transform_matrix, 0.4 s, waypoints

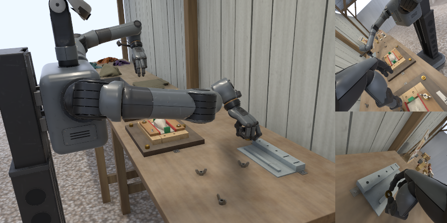R 657 -112 53, 1 0 -100, 32 -95 0, 6, tips 17 29 108, 25 60 109, 6 44 68, -13 41 61. L 416 539 242, 0 0 -100, 0 100 0, 71, tips 16 -3 123, 27 -90 125, 6 -90 125, -13 -40 66. Base. Camera 23 -981 542, 32 89 -32, 93 -36 -6
right matrix: 0.948 0.318 0.010 0.657 0.318 -0.948 -0.002 -0.112 0.009 0.005 -1.000 0.053; gripper: 0.006; thumb: 0.017 0.029 0.108; index: 0.025 0.060 0.109; middle: 0.006 0.044 0.068; ring: -0.013 0.041 0.061
left matrix: -1.000 -0.003 0.005 0.416 -0.003 1.000 -0.001 0.539 -0.005 -0.001 -1.000 0.242; gripper: 0.071; thumb: 0.016 -0.003 0.123; index: 0.027 -0.090 0.125; middle: 0.006 -0.090 0.125; ring: -0.013 -0.040 0.066
base: 0.000 0.000 0.000

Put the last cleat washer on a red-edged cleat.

right matrix: 0.803 0.596 0.004 0.621 0.596 -0.803 0.003 -0.082 0.005 0.000 -1.000 0.061; gripper: 0.000; thumb: 0.017 0.034 0.106; index: 0.025 0.056 0.107; middle: 0.006 0.044 0.067; ring: -0.013 0.041 0.060
left matrix: -1.000 -0.003 0.005 0.416 -0.003 1.000 0.000 0.539 -0.005 0.000 -1.000 0.242; index: 0.028 -0.090 0.125
